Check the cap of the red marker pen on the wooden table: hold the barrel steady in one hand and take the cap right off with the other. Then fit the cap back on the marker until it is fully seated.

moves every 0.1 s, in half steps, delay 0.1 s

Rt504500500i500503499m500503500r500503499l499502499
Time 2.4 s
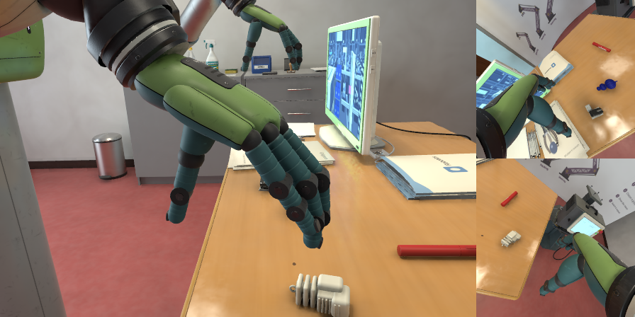C518 R499536318499600500598501478096t515488623i521606624m504606625r487607622l472604602e400501285 L518513454500600500402500522096t515512623i521394624m504394625r487393622l472396602e449500523

Rt517508501i501507497m500514496r498514495l497504497
Rt517518503i502506498m500514496r498514494l496504498
Rt513532503i502506497m500514495r498514494l496504498
Rt508533500i501506497m500513494r498513492
Rt507535496i501508496m500510496r498513492l498504497
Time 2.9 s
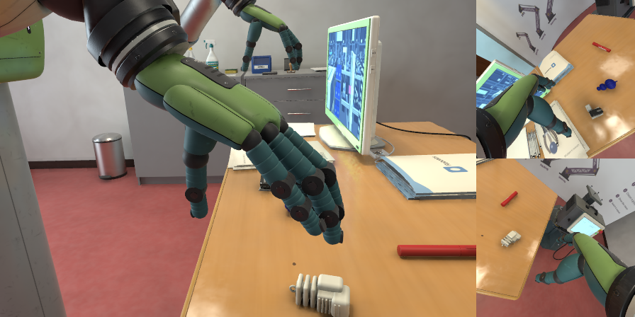C518 R499536318499600500598501478084t535521626i523614620m504627619r485627613l467608600e400501285 L518513454500600500402500522096t515512623i521394624m504394625r487393622l472396602e449500523

Rt507533492i501511494m500508497r499511492l498504497
Rt505530491i501509495m500505499
Rt503524491i500507496m500505499l498504497
Rt502515492i500506495m500505498l499504497
Rm500505497l499504497
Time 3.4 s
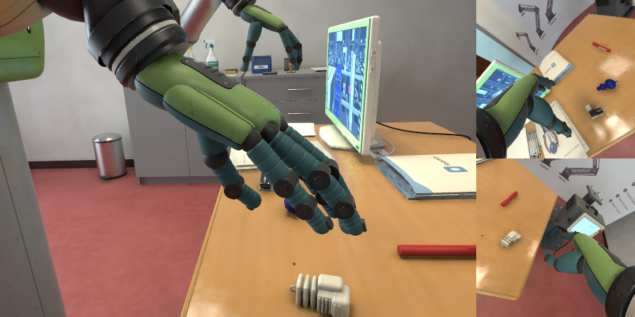C518 R499536318499600500598501478057t541558615i524625614m504635616r484636606l465613596e400501285 L518513454500600500402500522096t515512623i521394624m504394625r487393622l472396602e449500523

Rt505503496i500505496m500504498l499504497
Rt517503492i501505496l498504496
Rt518502492l498504496
R509506511t518502491l499504496
R522516529500498498500t518502489i500504497l499504496
